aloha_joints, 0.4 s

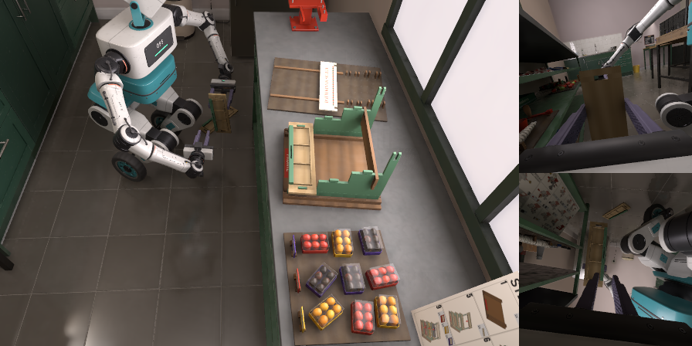R joints 66 44 -108 68 -7 77 -127, 392 -107 514, -34 92 -17, -94 -35 1, 31. L joints 4 61 -48 105 -16 36 49, 363 104 506, 31 -94 -11, -95 -31 -5, 85. Torso joints 22. Base. Camera 1090 -1151 1816, -22 57 -79, 91 40 4
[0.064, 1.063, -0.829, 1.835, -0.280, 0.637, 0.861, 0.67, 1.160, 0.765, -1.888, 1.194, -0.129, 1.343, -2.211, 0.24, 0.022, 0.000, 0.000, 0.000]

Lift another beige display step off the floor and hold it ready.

[0.231, 0.875, -0.933, 1.863, -0.338, 0.461, 0.977, 0.59, 0.997, 0.562, -1.838, 0.871, -0.012, 1.538, -2.318, 0.24, 0.025, 0.000, 0.000, 0.000]
